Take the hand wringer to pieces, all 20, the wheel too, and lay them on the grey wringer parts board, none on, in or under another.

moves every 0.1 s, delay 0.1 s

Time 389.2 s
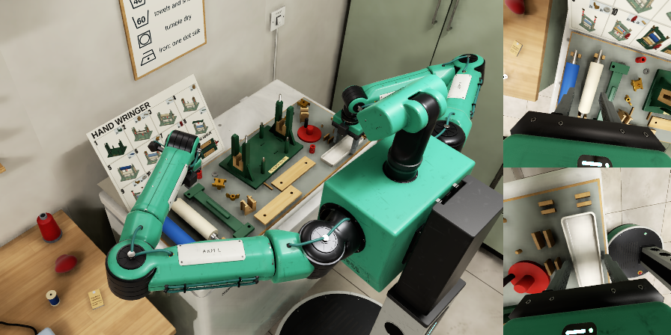C548 R587813560501600501574500433065e676740572 L452780476487599511563499578048e441724378

R495482500506486495500 L519488512504501505500
R491484501507485495500 L523491516504501506500
R488487502507484496500 L526494518505500506500
R487487502507483496500e476493510 L527496518506500506500
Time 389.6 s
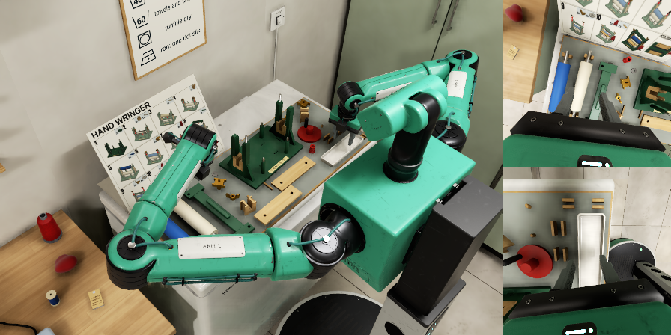C548 R583807561507599511587500450048e669738576 L461776482479596517563500577048e440721385

R486488501508484496500e474493509 L528498517505500506500
R485489501508484497500e475492508 L528499517505500507500e499492531
R484490501508484497500 L527499518505501507500
R484489501508483498500 L527497519506501506500
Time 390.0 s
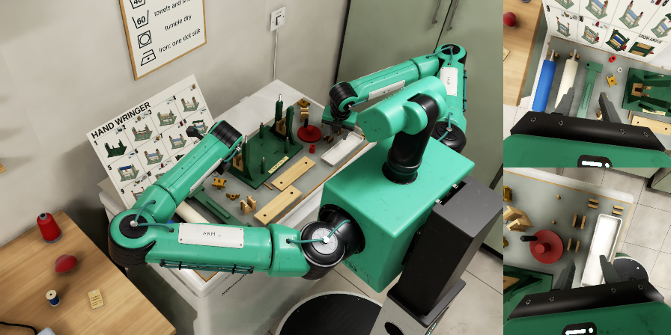C548 R577802562507597524596500472048e659734579 L472775490470592525564500577048e440718397

R484491501509483498500 L528499517506500506500
R483491501509484499500 L528498517506500506500
R482491501508484500500 L527499518505501506500
R482491501508484500500 L526499519505501506500
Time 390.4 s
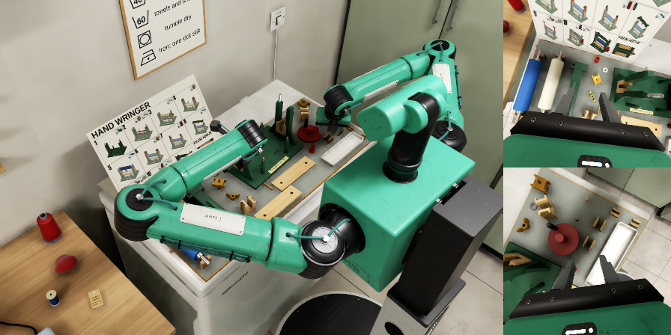C548 R569799563502593536600500496048e652733581 L483775498462587532564500577048e441716412

R482490501509484500500 L526500519506500506500e510492541
R482490500509483501500 L526501519506500506500e512494542
R481490500509483502500 L526502519505501507500
R481490501508484502500 L525504520505501506500
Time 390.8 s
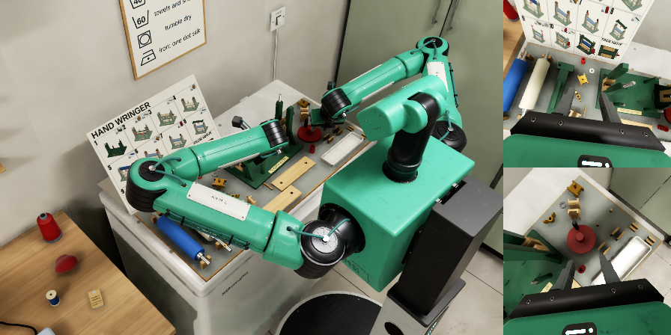C548 R561795563490588547598500521048e646731582 L494776506454580539565500576048e446714430

R481491500508484502500 L521506522506500506500
R481491499508484503500 L518509522506500506500
R481490499508483504500 L513512521505500506500
R481490499508483504500 L508514519504501506500
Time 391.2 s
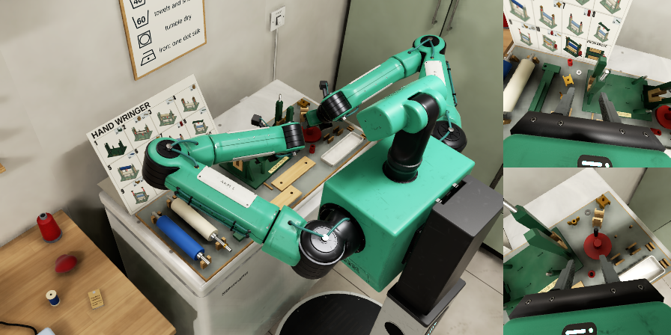C548 R553791564475581552590500543048e645730582 L502780516448573544565500576048e453716446

R480490499508484504500e502496501 L502513515504501505500
R479490499507484505500e501496499 L497512510504500503500
R480490499507484505500 L496509505503500502500
R481491499507484505500 L497505502
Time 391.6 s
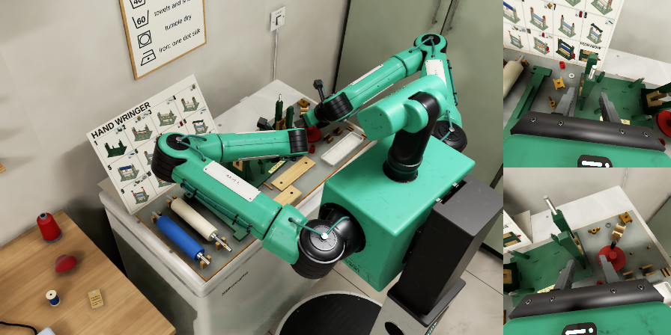C548 R544788564457574553577499563048e646729582 L501785521444568548565500576048e455719452

R483492501505485506500 L499501501
R486495502504488505500
R492497501503493503500
hold
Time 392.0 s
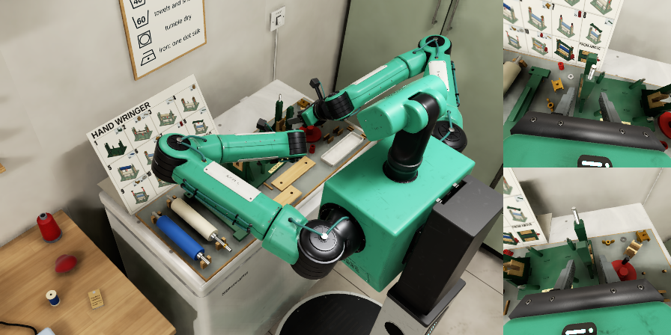C548 R539786565444567549566500575048e649730581 L501786522444567548565500576048e455719452

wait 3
R500499499
L500500498
L499500497
hold
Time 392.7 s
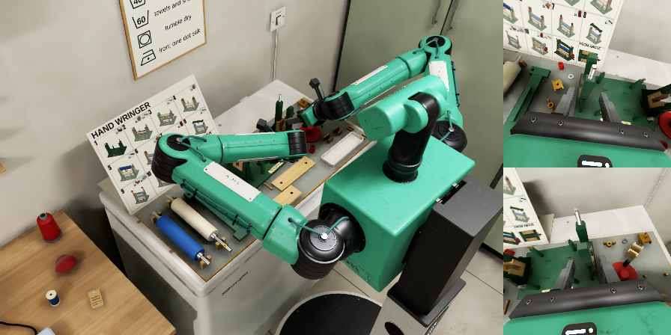C548 R539786565444567549565500576048e649730581 L501786521444567548565500576048e455719451

hold
L500499499
hold
R498504500 L498504500
R495512503 L495512503
R491522506 L490522506
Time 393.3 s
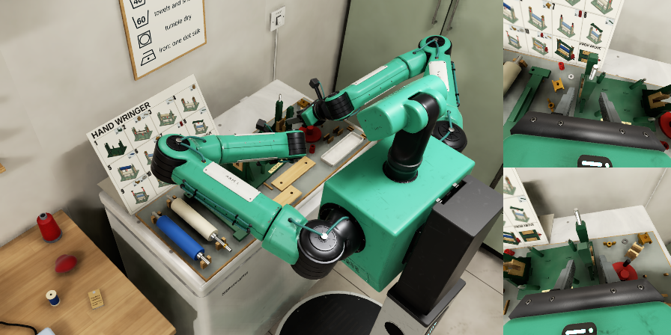C548 R538787565444567549565500576048e648731582 L500787522444567548565500576048e455721451

R488531509 L487530509
R488530509 L488529509
R492521506 L492521506
R496509502 L496511502
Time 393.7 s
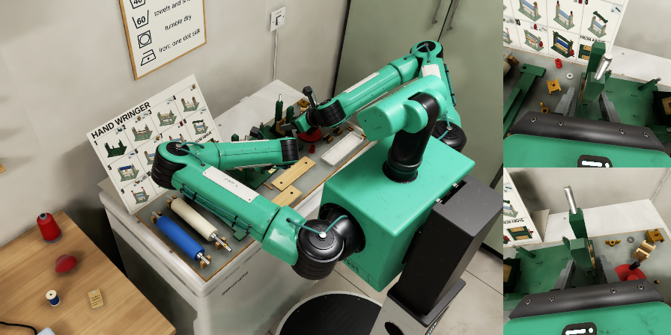C548 R533799570444567549566500576048e644737583 L495799526444567548565500576048e454728452

hold
hold
R500499499500500500460 L500499499500500500460
R500500499500500500460 L500499499500500500460
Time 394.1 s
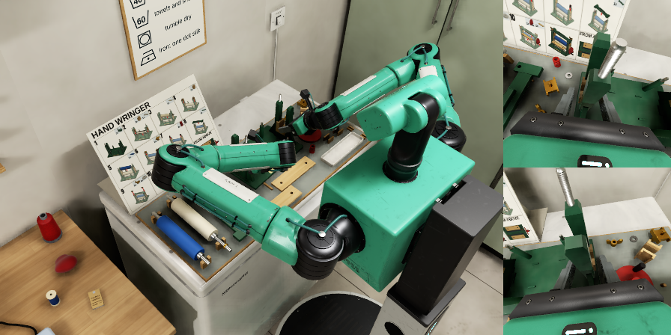C548 R533801570444567549565500576046e643738583 L495801526444567548565500576047e454728452

R500499499500500500465 L500499499500500500462
hold
R500498498 L500498499
R500491498 L501491499
R500481499e502487500 L500481499
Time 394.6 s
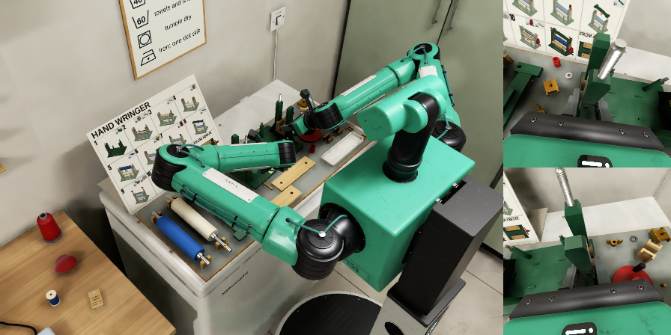C548 R533800570444567549565500576028e644737583 L495801526444567548565500576028e454727452

R500465499e503480499 L500465498
R500452498e507474499 L500452498
R500444498500500500500e507472497 L500445498
R500443499e506473496 L500443498
